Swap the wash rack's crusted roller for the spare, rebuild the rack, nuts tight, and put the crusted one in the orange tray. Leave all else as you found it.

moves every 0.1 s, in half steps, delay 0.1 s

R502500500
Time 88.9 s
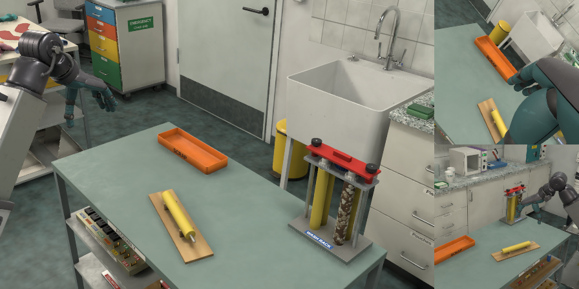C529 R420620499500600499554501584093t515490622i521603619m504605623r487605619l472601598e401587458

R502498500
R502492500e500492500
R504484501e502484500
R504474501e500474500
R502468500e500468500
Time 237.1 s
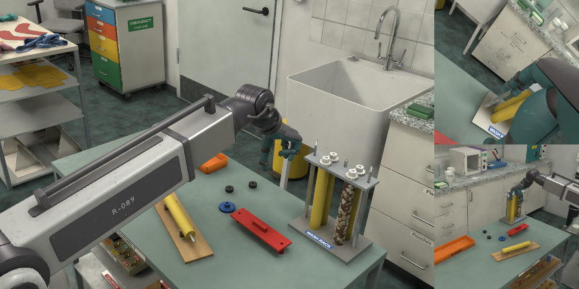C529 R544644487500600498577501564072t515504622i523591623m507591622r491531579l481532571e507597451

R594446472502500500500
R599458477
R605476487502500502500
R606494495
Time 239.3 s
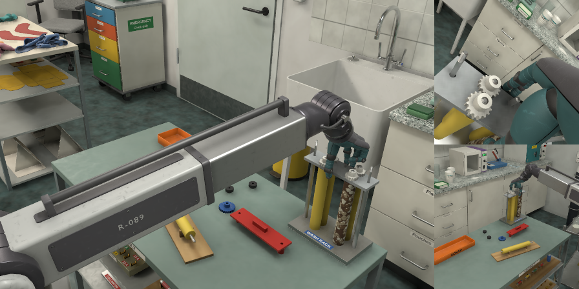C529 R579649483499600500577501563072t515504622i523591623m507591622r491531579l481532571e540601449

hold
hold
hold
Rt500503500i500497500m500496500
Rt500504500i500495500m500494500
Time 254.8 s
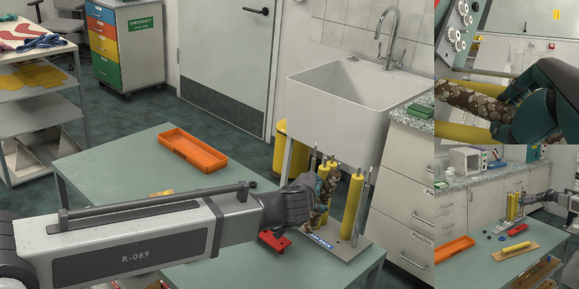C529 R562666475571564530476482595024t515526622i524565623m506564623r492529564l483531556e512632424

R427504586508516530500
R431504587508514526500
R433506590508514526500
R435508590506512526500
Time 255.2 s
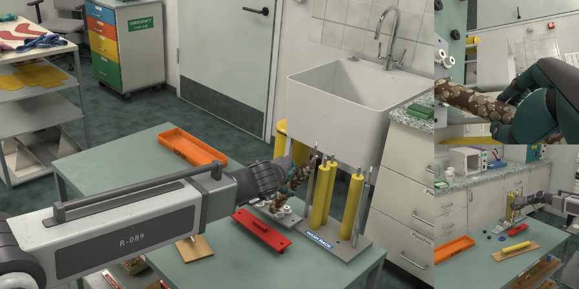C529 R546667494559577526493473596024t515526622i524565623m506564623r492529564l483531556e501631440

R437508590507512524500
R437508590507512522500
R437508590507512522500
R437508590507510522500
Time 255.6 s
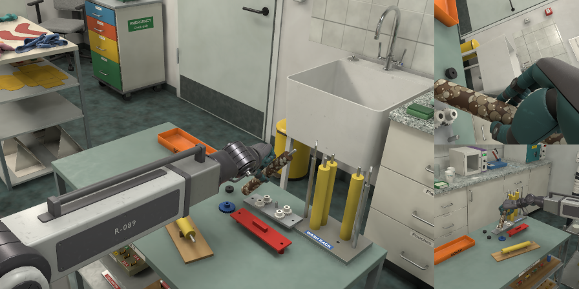C529 R532670514548585524507469595024t515526622i524565623m506564623r492529564l483531556e493632458

R439510591507510522500
R438510593507512524500
R441510591507512524500
R441510591507512522500
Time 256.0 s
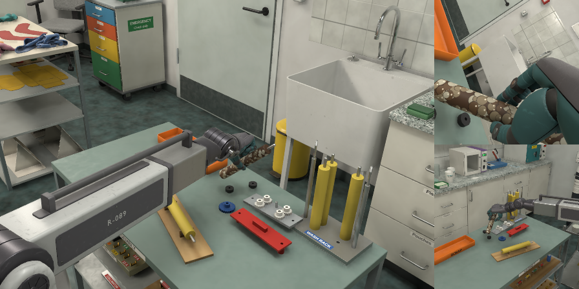C529 R519673534535590524521467592024t515526622i524565623m506564623r492529564l483531556e485633477

R441512591507512522500
R441512591507510522500
R441512591507512524500
R443512592507512524500
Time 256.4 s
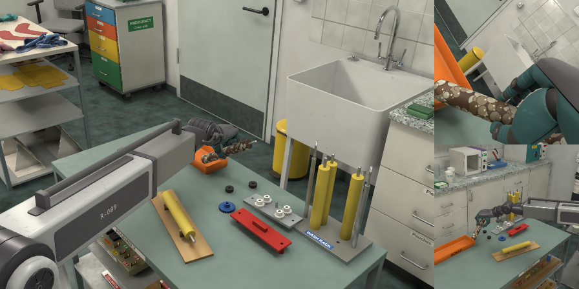C529 R506676555523594526534467588024t515526622i524565623m506564623r493529564l483531556e477635496

R445512592507512524500
R443514592506514526500
R443514592508516528500
R445514590510516531500
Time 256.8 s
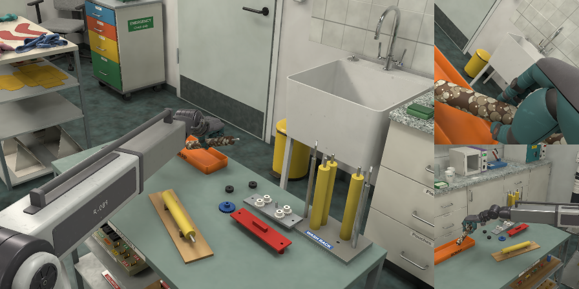C529 R492680578506595530551472581024t514526622i524564623m506564623r492529564l483531556e470637515

R447516591510518537500
R451518583511522541500
R464516562511522541500
R480516536510520537500
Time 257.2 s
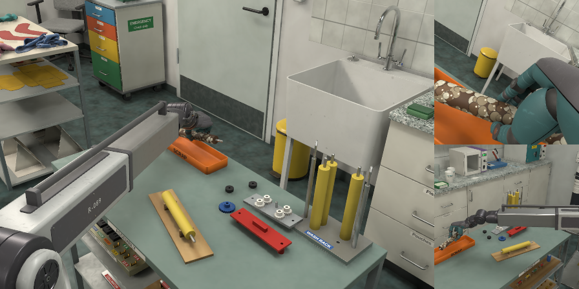C529 R482684595487592537568481571024t514526622i524564623m506564623r493529564l483531556e465641531

R495514513507512522500
R500512502
R502506498
R502500498500500500500
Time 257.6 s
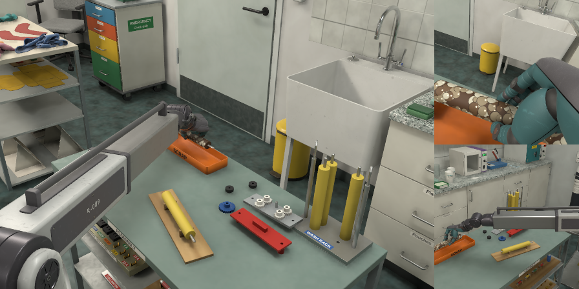C529 R480687598478588542575488565024t514526622i524564623m506564623r493529564l483531556e466644533

hold
hold
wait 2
R504504493500498502500
R505512487
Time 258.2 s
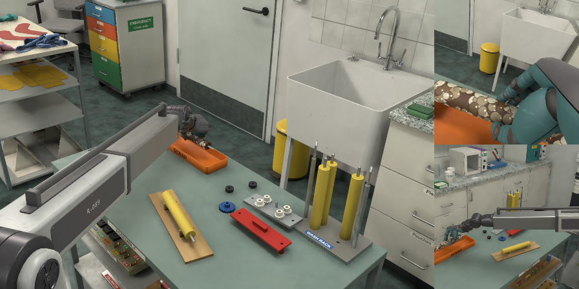C529 R480687598478588542575488565024t514526622i524564623m506564623r493529564l483531556e466644533

R505522485500496500500
R505528487t504521493
R504532491
R503528495
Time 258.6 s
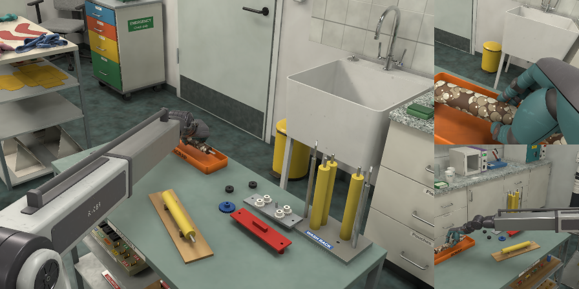C529 R480693595477588541573488567024t514526622i524564623m506564623r493529564l483531556e467650530

R502518498
R502510498
R502504498
hold
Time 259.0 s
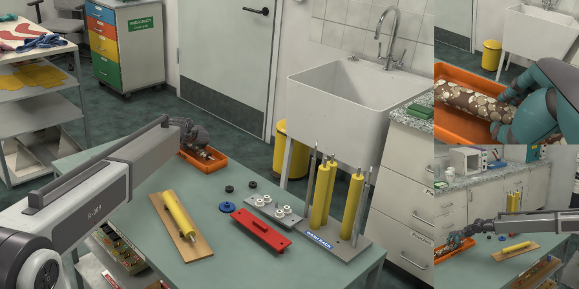C529 R481697595477588541573488567024t515526622i524565623m506564623r492529564l483531556e467652530

R502498498
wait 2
R502500498
hold
R502504498
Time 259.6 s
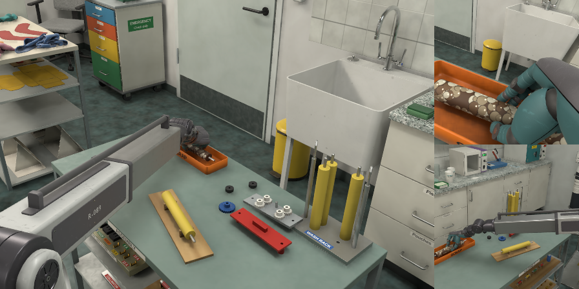C529 R481698595477588541573488567024t515526622i524565623m506564623r492529564l483531556e467653530

R502506498
R502508498
R502508498
R500508498
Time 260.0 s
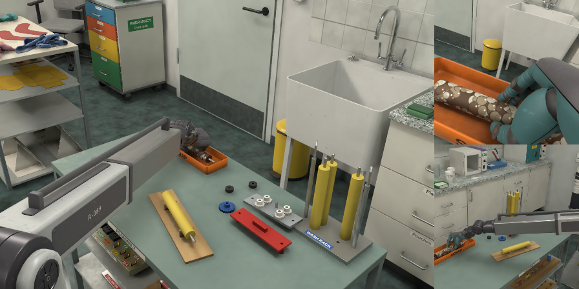C529 R481699595477588541573488567024t515526622i524565623m506564623r492529564l483531556e467654530

R502498498
hold
R502498500
hold
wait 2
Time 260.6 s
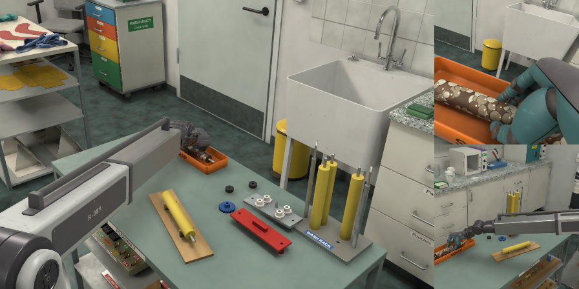C529 R481699595477588541573488567024t515526622i524565623m506564623r492529564l483531556e467654530

Rt502517495i499490497m500493497
Rt501506498i500496499m500497499
Rt500499500i500501500m500501500r500500501
Rr500500499
Rm500501500r500500499
Rt501500500i500501500m500501500r500500499
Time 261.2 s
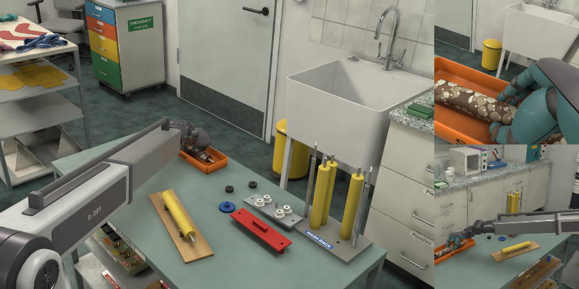C529 R481699595477588541573488567028t515524622i524566623m506566623r493529565l484531556e467654530

R502490498t500498500i500503500m500503500
R502478498t500495500i500507500m500506500r500500503l500500502
R500462498t500496500r499501505l499500508
R501452494t500499500i500504500r499501505l499500506
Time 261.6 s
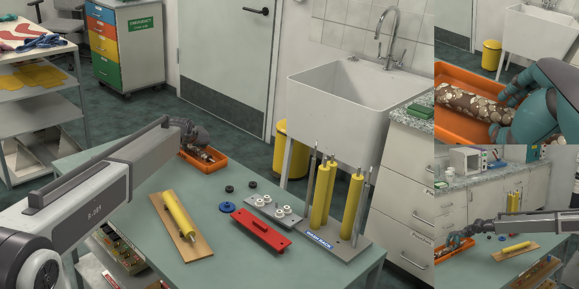C529 R481695595477588541573488567037t515520622i524572623m506571623r493529567l483531559e467650530

R501446467489506502500t500502500i500501500l499501509
R500444436479510503500r499501503l500501505
R497454411477510503500t500502500i500499500r500501503l500501504
R496466397479510501500r500501503l500501502
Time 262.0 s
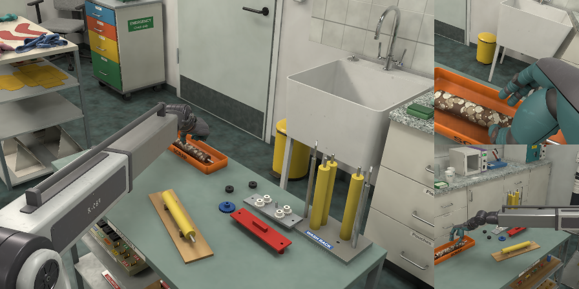C529 R480684583477592532577497563036t515522622i524573623m506572623r492530573l482532566e465637523

R498476391483508502500r500501503l500501502
R499480387483508502500r499501503l500501502
R499484387485506503500
R496486388485506503500r500500502
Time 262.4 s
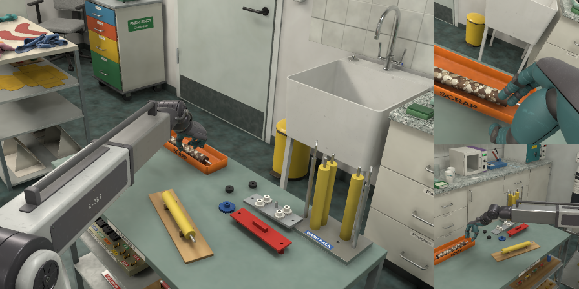C529 R478680559478595524581504559035t515522622i524572623m506572623r491532576l481533568e462630505

R497490387485506501500l501500501
R497492387485506501500
R497494387485506503500l500500502
R499494387485506503500l500500501
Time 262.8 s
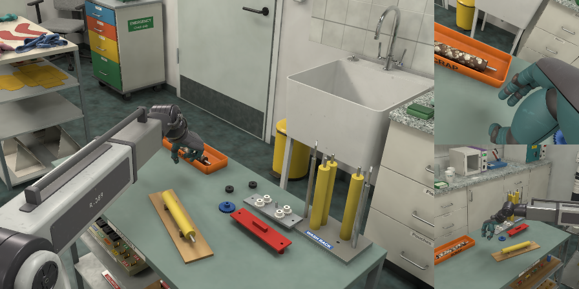C529 R476678535477596516583511554035t515522622i524572623m506572623r492531578l482533569e458625486

R499498387483506502500l500500501
R498502389483508502500l500500501
R498508389481508502500
R498514391479508501500
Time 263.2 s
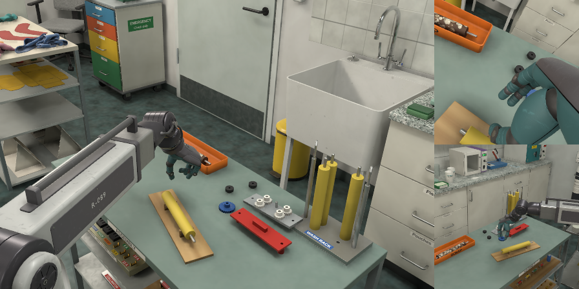C529 R475678511477597506586518548035t515522622i524572623m506572623r492531578l482533570e456623468

R499526412477510503500
R500536436477512503500
R501532467483506502500
R503522488
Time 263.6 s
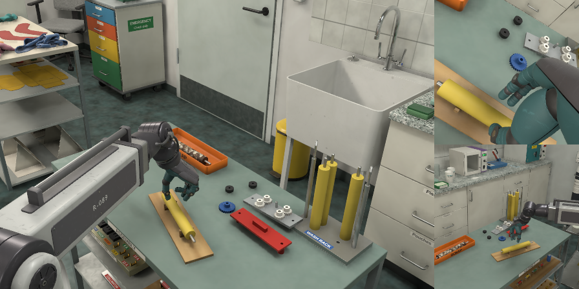C529 R474684497475597494588526539035t515522622i524572623m506572623r492531578l482532570e454626462

R503512497
hold
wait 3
R502504498t500498500i500503500m500503500
R504508499t500495500i500506500m500506500
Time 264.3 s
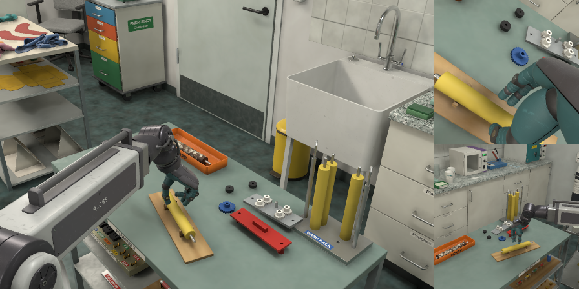C529 R474685496475596493588526539035t515522622i524572623m506572623r492531578l482532570e454628463

R505514497
R505520495
R505526495
R505528497
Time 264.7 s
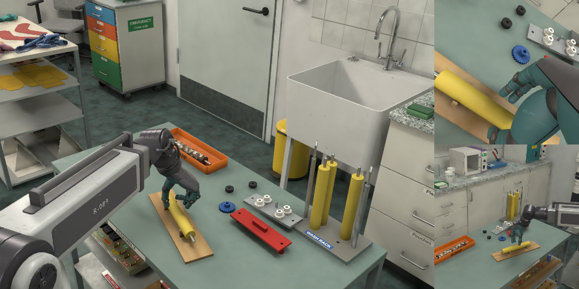C529 R474689496475596493588526539045t515518622i524578623m506578623r492531578l482532570e455631462

R504528499
R502526498
R502518498
R502510498
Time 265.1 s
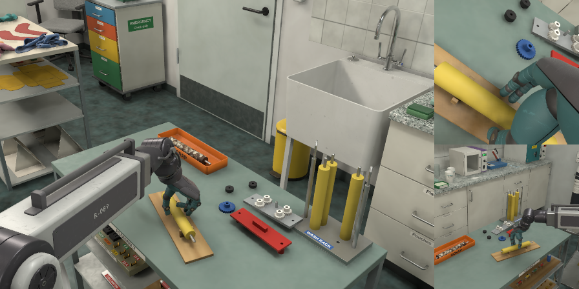C529 R474695496475596493588526539045t515518622i524578623m506578623r492531578l482532570e455635462

hold
hold
hold
Rt500505500i500494500m500496500
Rt500507500i500493500m500495500
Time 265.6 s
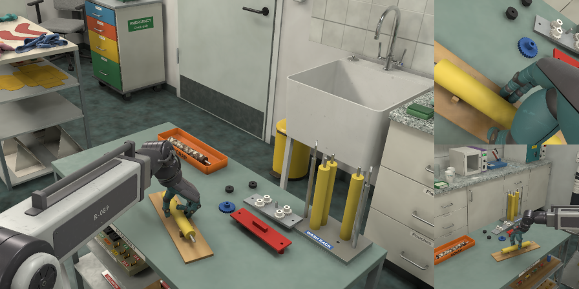C529 R474695496475596493588526539044t515518622i524577623m506577623r492531578l482532570e455636462

Ri500493500m500495500
Rt500505500i500492500m500495500
Rt500504500i500492500m500495500
Rt500504500i500492499m500495500
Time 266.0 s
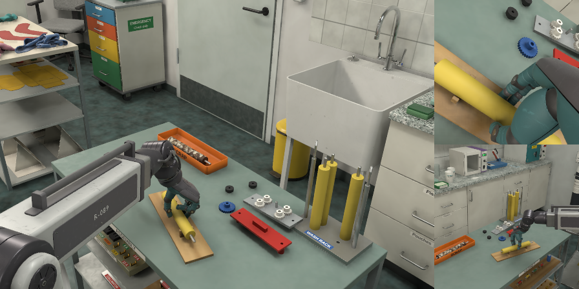C529 R474695496475596493588526539029t515525622i524568624m506571623r492531578l482532570e455636462

Rt500500499i500498500m500495500
Rm500495500
R502500500t500502500i499497500m500499500
Rt500510498i499493499m500497499r500499499l501500500
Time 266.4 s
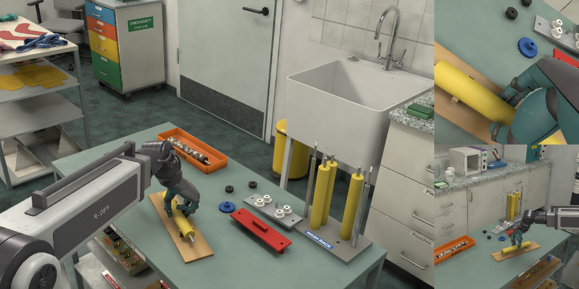C529 R475696496475596493588526539026t515525622i524566623m506567623r492531578l482532570e455636462

Rt501518495i499490498m500494497r500499496l501499497
Rt502522493i498488497m500491496l502499496
Rm500491496r500499496
Ri498487497m500490496r500499496l502500496
R502498498r500499496l501499496
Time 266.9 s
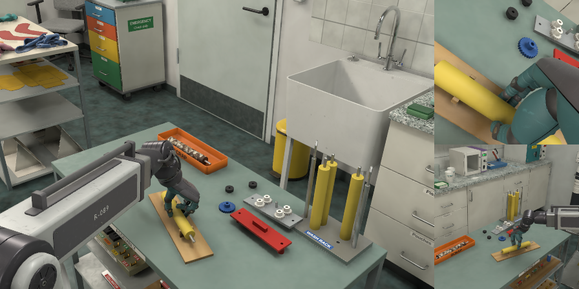C529 R474696496475596493588526539024t515527622i523566623m506566623r492530574l483531566e455636462

R502494498m499491497r500499496l501499496
R502488498r500499496l501499496
R502474498r500499496l501500496
R502466498r500499496
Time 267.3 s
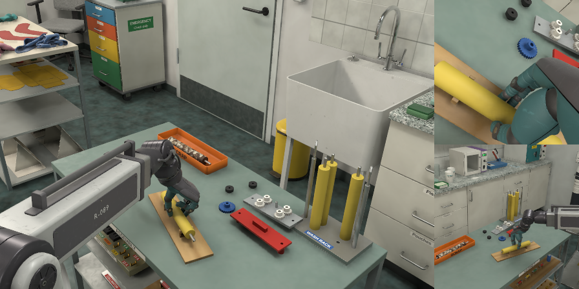C529 R474694496475596493588526539024t515527622i524566623m506566623r492529570l484530561e455634462

R502470498t503521493r500499496l500500498
R502480498
R504488501r500500497l500501499
hold
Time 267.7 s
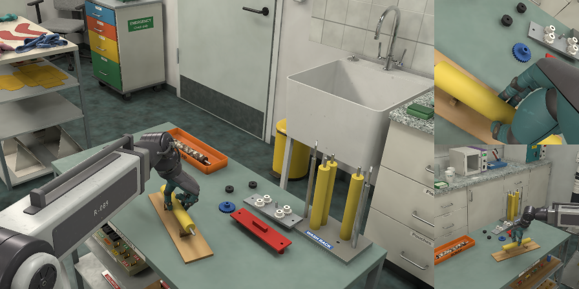C529 R474689496475597493588526539024t515527622i524566623m506566623r492528566l483530558e455630462

hold
R502498498r500501498
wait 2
R502490498
R502480498502502500500
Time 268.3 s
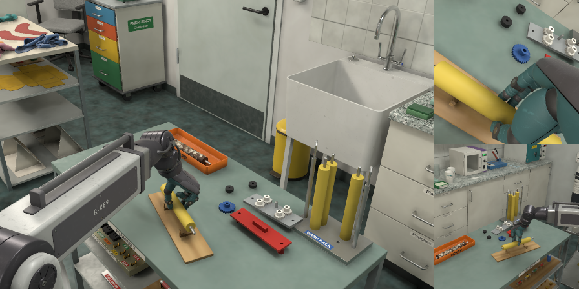C529 R475688496475596493588526539024t515527622i524566623m506566623r492529565l483531557e455629462

R509476498510514510500
R517478496519530523500
R528482496524540530500
R536488494525542534500
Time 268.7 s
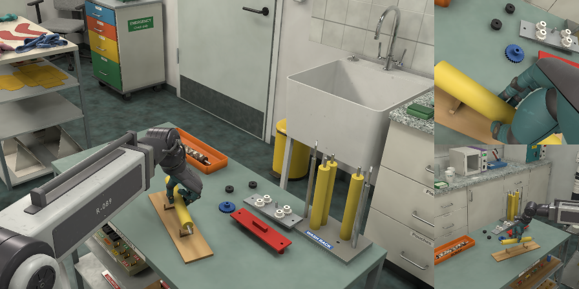C529 R477683496463592511591534526024t515527622i524566623m506566623r492529565l483531557e460626457

R547492492525544534500
R554492489523546534500
R558492488522546531500
R562494487522546531500
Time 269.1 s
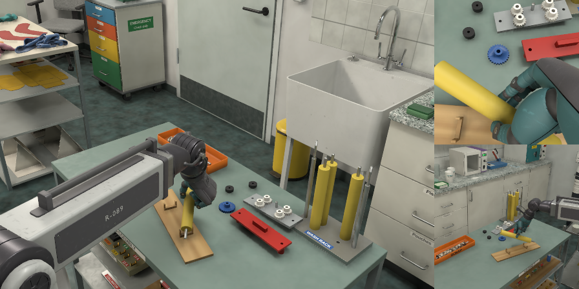C529 R487681495451576541585553504024t515527622i524566623m506566623r492529565l483531557e473627450

R567494482522546531500
R570494479522548531500
R571494477522546531500
R571494477522546531500
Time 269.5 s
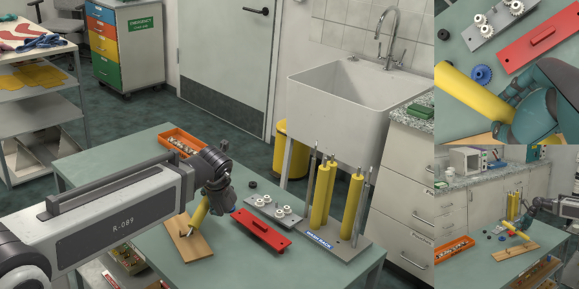C529 R503679491456553573566574486024t514527622i524566623m506567623r492529565l483531557e486630440

R573494475522546531500
R574494473521546533500
R572494471523546534500
R572492471523544534500
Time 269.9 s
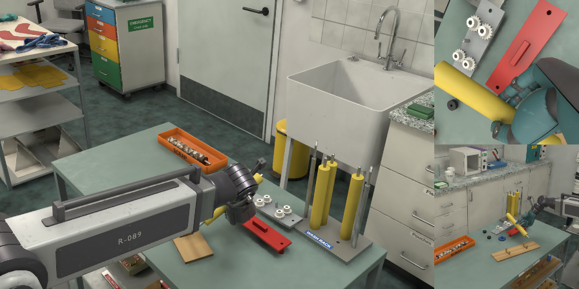C529 R518677486475529592539590482024t514527622i524566623m506567623r492529565l483531557e496634431

R572492471523542534500
R572492471525542534500
R570494471525542534500
R568492470525542534500
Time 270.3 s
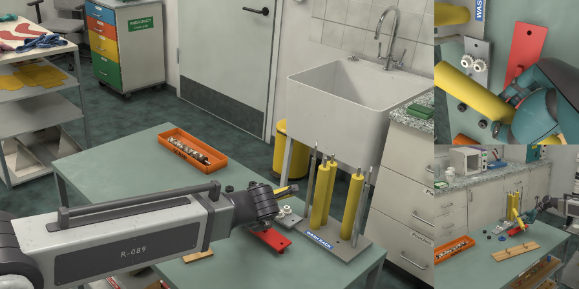C529 R534675481500508600511599492024t515527622i524566623m506567623r492529565l483531557e505638422

R566492472527540537500
R563492473529538537500
R561492475531538538500
R559492476531536538500
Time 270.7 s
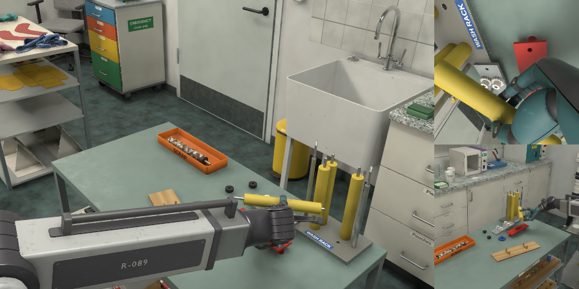C529 R548673475529490595484598515024t515527622i524566623m506567623r492529565l483531557e512643415

R556492478531534538500
R553492481532532540500
R549492482534532540500
R547494484534530540500
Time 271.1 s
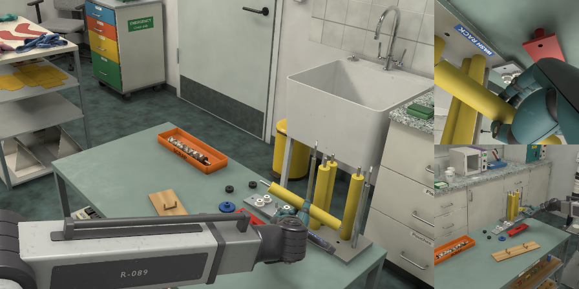C529 R559671471552481583467585541024t515527622i524566623m506567623r492529565l483531557e517648410

R540494484534528540500
R538492488536526541500
R533492489536524541500
R530494492536522543500
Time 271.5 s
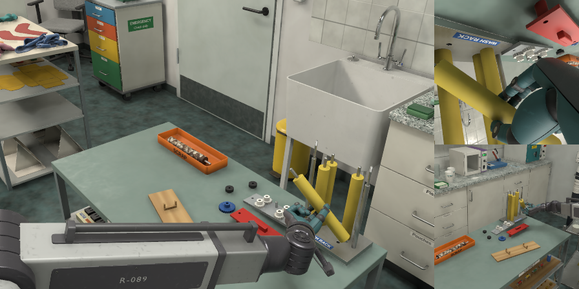C529 R568669467573480565455558568024t515527622i524566623m506567623r492529565l483531557e520652409

R526496494537520543500
R521496497538520541500
R516496500538518541500
R514496501538516541500
